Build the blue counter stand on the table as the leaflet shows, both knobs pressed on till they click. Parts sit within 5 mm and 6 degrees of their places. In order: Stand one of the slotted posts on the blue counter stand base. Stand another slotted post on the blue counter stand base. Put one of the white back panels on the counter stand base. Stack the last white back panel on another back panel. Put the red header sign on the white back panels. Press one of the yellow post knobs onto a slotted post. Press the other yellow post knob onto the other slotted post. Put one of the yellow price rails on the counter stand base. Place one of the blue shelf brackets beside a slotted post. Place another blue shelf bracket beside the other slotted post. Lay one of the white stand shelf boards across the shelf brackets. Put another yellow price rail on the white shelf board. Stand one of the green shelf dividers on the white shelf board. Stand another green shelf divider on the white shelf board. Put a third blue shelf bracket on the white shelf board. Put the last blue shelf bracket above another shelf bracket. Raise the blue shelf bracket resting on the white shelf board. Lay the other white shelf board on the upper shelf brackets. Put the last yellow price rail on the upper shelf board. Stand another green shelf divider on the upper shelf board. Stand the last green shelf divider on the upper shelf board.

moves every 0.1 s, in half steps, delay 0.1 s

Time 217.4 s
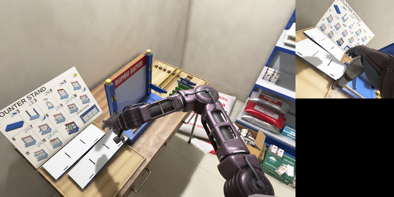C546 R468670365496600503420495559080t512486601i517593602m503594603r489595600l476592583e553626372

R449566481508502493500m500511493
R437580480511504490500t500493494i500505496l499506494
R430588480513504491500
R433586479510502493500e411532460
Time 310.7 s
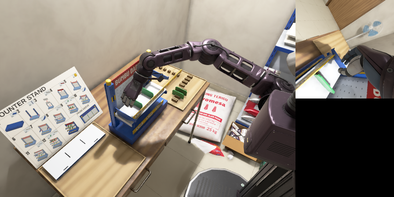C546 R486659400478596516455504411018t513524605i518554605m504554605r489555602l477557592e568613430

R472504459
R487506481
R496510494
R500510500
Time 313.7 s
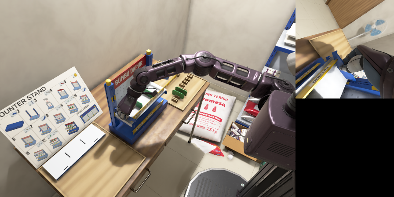C546 R479672391478596515455504411000t513532605i518544606m504545605r489541603l477543592e561622422

R503498499t501511496i500498498m500499499
R503494497t501513495i500496498
R504486495t501513495i500496497
R505474494m500499500
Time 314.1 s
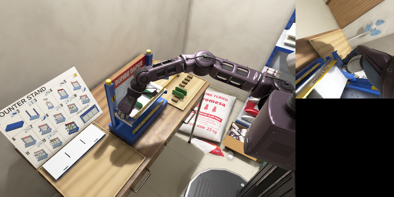C546 R480672391478596515455504411000t513533605i518544606m504545604r490542603l477542592e561621422

R508462493i499495497e506472501
R510452492501500503500i499493497e509464504
R509446491502500505500e513462506
R505446494501500507500e511468505
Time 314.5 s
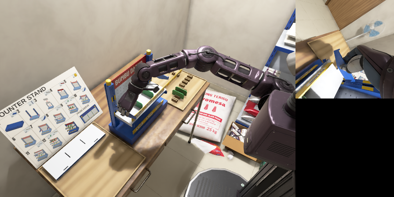C546 R481664390477596516455504411000t513534604i518547606m503545605r490543603l477542592e562616423

R502450496e509474500
R501464498
R501480498t500510497m500498499
R501490498
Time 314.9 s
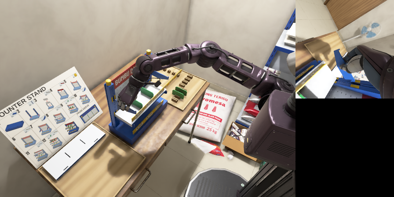C546 R481655389475595516455503411000t513534604i518547606m503545605r490543603l477542592e564611423

hold
hold
hold
R499498502498498505500
R497498507494496508500
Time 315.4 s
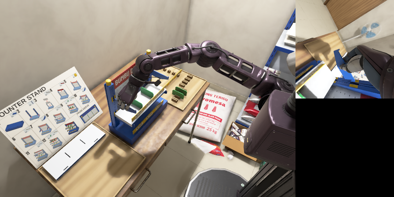C546 R481655390475595516455503411000t513534605i518547606m503545605r490543603l477542592e564610423

R493498510493496506500
R489500510
R485500509
R486498507
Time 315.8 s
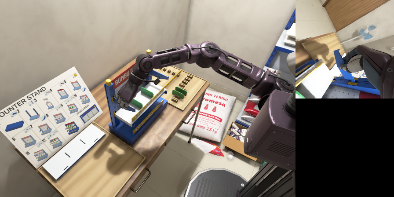C546 R480655392471595512457498410000t513534605i518547606m503545605r490543603l477542592e564613424

R492498503m500497498
hold
hold
R498502499
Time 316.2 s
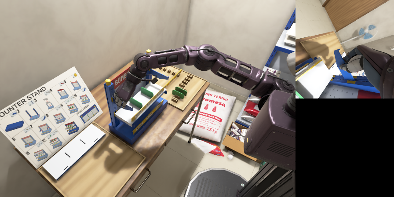C546 R477654393471595512457498410000t513534605i518547606m503545604r490542603l477542592e563614422

R498504499
R500508500502500501500
R501512498
R501516498
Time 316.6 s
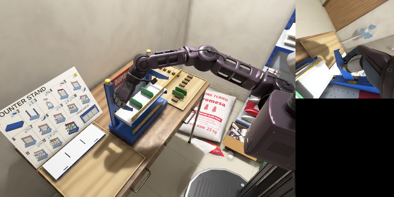C546 R477656393471595512457499410000t513534605i518547606m503545604r490542603l477542592e562615422

R502516496
hold
hold
R503500499
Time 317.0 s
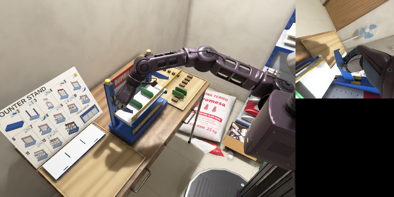C546 R477658393471595512457499410000t513534605i518547606m503545604r490542603l477542592e562616423

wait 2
R501498498t499505498i500496499m500499499r500499500
Rt501500500i500501500m500499500r500499500
R501496498t500498500i500502500m500502500r500502500l500502500
Rt500496500i500504500m500504500r500505500l499504500
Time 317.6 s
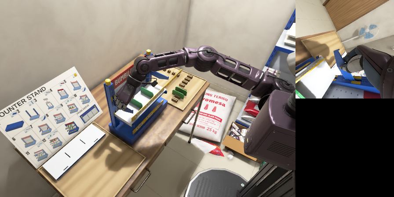C546 R477658393471595512457499410000t513534605i518547606m503545604r490542603l477542592e562616423

Rt499492499i500507499m500508500r500511500l500512500
Ri500504500m500506501r500509500
Rt499496500
Rl500503500
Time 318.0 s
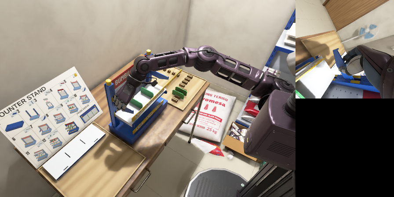C546 R477658393471595512457499410012t513527604i518553605m503552604r490551603l477551592e562616423

R501498498
R501494498
R502482496
R502466496
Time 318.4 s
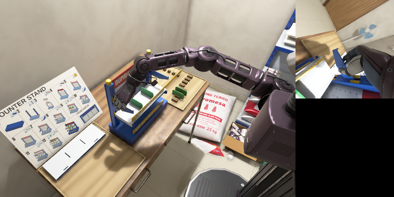C546 R477657393471595512457499410014t512526605i518553606m503552605r490553603l477554592e562616423

R503452497498506499500
R511444500496514498500e514458502
R524440504496522500500
R540436509494526499500
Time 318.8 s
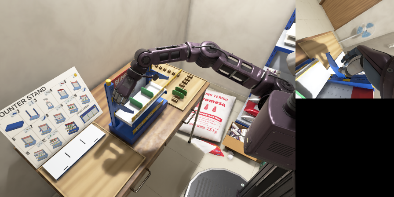C546 R479648393472595513452498413014t512526605i518553606m503552605r490553603l477554592e564611423

R545442507494526499500
R538460504496520498500
R524480500496512498500
R512492499498506499500
